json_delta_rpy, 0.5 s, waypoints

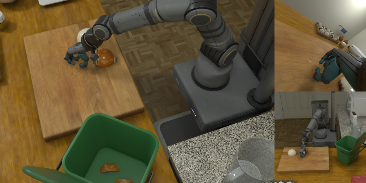R 541 -155 945, 9 10 -99, 82 -57 1, 7, tips 15 26 90, 15 54 92, 5 36 62. Camera 563 587 1830, -18 -53 -83, -94 33 -1

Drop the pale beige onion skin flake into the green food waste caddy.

{"arm": {"position": {"x": 3.9, "y": 3.0, "z": -16.5}, "rotation": {"roll": -3.6, "pitch": 1.1, "yaw": -3.5}, "thumb": {"thumb_x": -0.6, "thumb_y": -1.1, "thumb_z": 0.0}, "index": {"index_x": 0.0, "index_y": -0.2, "index_z": 0.0}, "middle": {"middle_x": 0.0, "middle_y": 0.7, "middle_z": -0.1}}}
